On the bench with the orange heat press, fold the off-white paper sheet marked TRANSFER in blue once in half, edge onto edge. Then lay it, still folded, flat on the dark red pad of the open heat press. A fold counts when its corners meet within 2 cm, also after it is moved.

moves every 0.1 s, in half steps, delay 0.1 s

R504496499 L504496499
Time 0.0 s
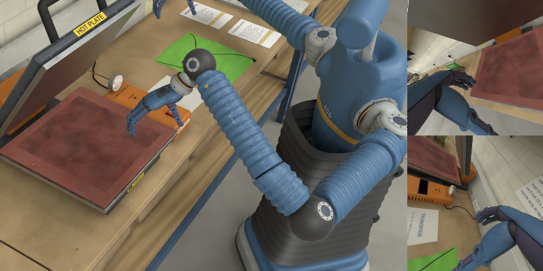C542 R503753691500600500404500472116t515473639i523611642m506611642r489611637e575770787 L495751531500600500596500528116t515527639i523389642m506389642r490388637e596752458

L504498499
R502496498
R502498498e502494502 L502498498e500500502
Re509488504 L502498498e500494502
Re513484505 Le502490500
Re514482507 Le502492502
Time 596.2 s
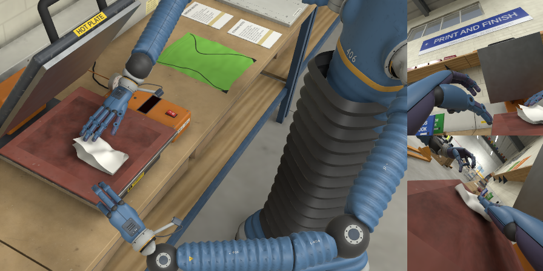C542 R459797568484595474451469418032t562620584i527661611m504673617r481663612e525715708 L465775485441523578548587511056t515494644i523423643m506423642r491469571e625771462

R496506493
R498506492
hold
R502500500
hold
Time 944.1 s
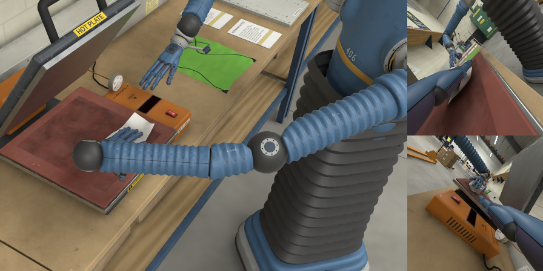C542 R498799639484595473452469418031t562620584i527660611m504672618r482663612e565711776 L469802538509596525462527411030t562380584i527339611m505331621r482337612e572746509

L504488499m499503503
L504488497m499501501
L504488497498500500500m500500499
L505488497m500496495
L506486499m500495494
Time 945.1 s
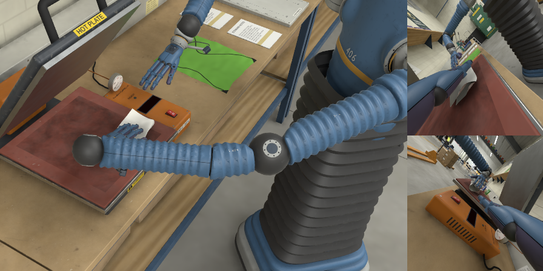C542 R498799639484595473452469418031t562620584i527660611m504672618r482663612e566711776 L469797537509597524462525411032t562380584i527339611m504328617r482337612e573745506

L503478485
L503476483500496500500
L503476483
L501476484500498500500
L500474482500496500500
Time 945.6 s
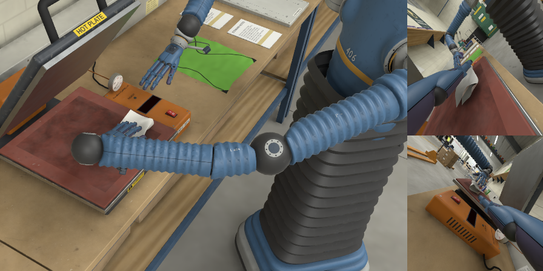C542 R498799639484595473452469418031t562620584i527660611m504672618r482663612e566711776 L468792533509597524464525410032t562380584i527339611m504328617r482337612e573742504

L505466474500488500500
L510460467500482502500
L513456463500478502500
L513458465500476500500
L510472478502484500500
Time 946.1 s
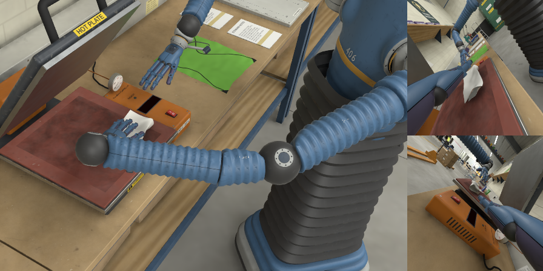C542 R498799639484595473452469418031t562620584i527660611m504672618r482663612e566711776 L469782525505597524480525405032t562380584i527339611m504328617r482337612e580742492

L505488493
R502498500
hold
hold
hold
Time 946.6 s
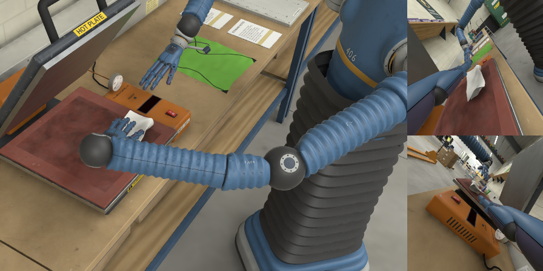C542 R498799639484595473452469418031t562620584i527660611m504672618r482663612e566711776 L469781524504597525482526405032t562380584i527339611m504328617r482337612e581742491

L505496497
hold
hold
hold
L526500515500484500500
L549502531500468500500
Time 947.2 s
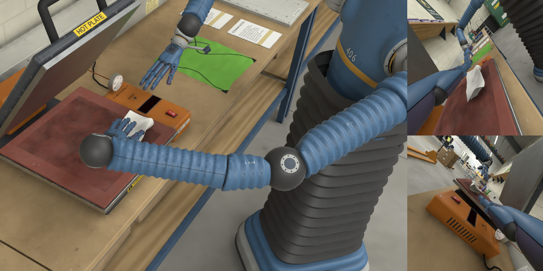C542 R498799639484595473452469418031t562620584i527660611m504672618r482663612e566711776 L469781524504597525482526405032t562380584i527339611m504328617r482337612e581742490

L564504534500462500500
R505494495 L563502536502460500500
L559502539504460497500
R500498500 L558504541504462497500e572542454
R500498502 L560504541502462500500
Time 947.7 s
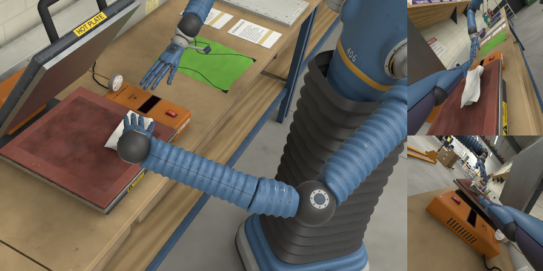C542 R498799639484595473452469418031t562620584i527660611m504672618r482663612e566711776 L483783533497597525514525404032t562380584i527339611m504328617r482337612e602754471

L561504538502462500500
L561502538502462500500
L559504539502462500500
L559504539502462500500
L555504538502464500500
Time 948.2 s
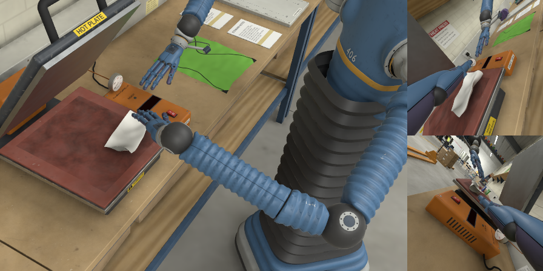C542 R498799639484595473452469418031t562620584i527660611m504672618r482663612e566711777 L497785544489597522547525415032t562380584i527339611m504328617r482337612e620759459

L540500526502474500500
L524500515502486500500
L516498509502492500500
L514500507502492500500
L515498505500492500500
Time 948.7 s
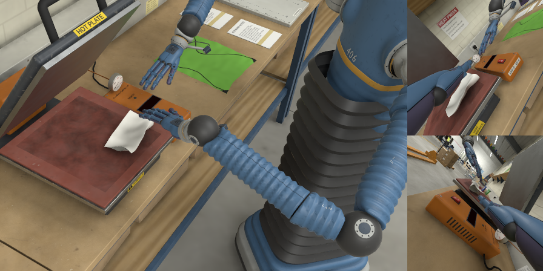C542 R498799639484595473452469418031t562620584i527660611m504672618r482663612e565711776 L507786551485597521564525428032t562380584i527339611m504328617r482337612e628759454

L514496509500492500500e505512503
L513494522e501564533
L513496522500496502500e504624569
R502498498 L516502507500490500500e515654593
L521504504500484498500e519666619
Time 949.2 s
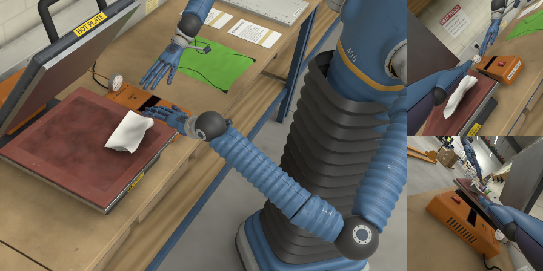C542 R498799639484595473452469418031t562620584i527660611m504672618r482663612e566711776 L509785554484597520568526431032t562380584i527339611m504328617r482337612e630772460

L527504511500482498500e516664644
L530508516500480500500e515644650
L521512514498482500500e511594612
R504496499 L507516513498490498500e503546565
L496518511500494498500e498522539
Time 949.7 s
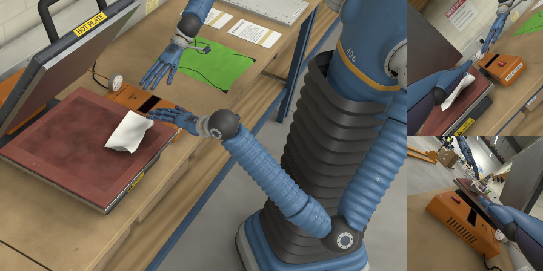C542 R498799639484595473452469418031t562620584i527660611m504672618r482663612e565711776 L515789557481597518579526444032t562380584i527339611m504328617r482337612e636811495

R502496498 L494520511e499520535
L498520511500496500500e503524536
L502516508500496500500e503524536
L507510503e505522534
L510510498e509520531
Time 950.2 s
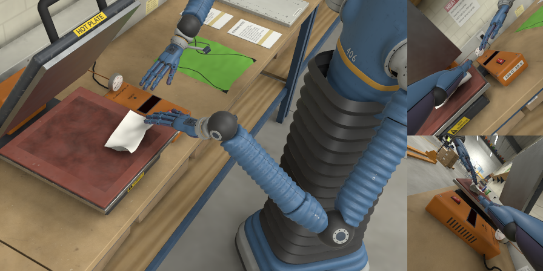C542 R498799639484595473452469418031t562620584i527660611m504672618r482663612e565711776 L514794560482597518581525447032t562380584i527339611m504328617r482337612e637817504

L509508496e508518529
L509508494e508518529
L509508496e509518531
L509508496e509516531
L509508496e506516529
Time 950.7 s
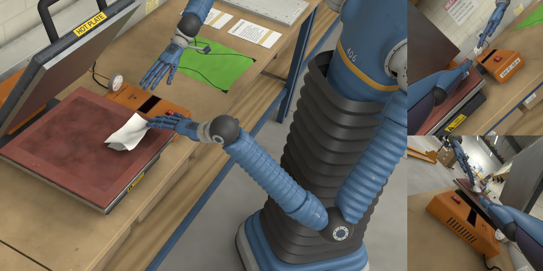C542 R498799639484595473452469418031t562620584i527660611m504672618r482663612e565711776 L516797559482597518581525447032t562380584i527339611m504328617r482337612e640821511

L507508496e505516532
L505506497e503514532
L505506497e501512533
L505506497e503510522
L504506497
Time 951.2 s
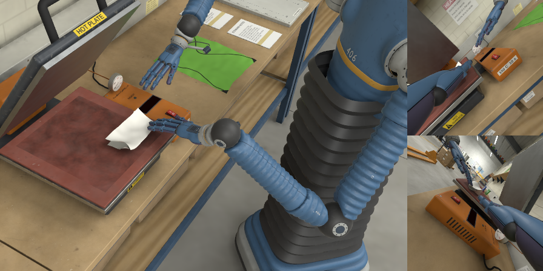C542 R498799639484595473452469418031t562620584i527660611m504672618r482663612e565711776 L517799559482597518581525447032t562380584i527339611m504327617r482337612e642825518

L504504497
L504506499
L504506499
L504506499
L504504497
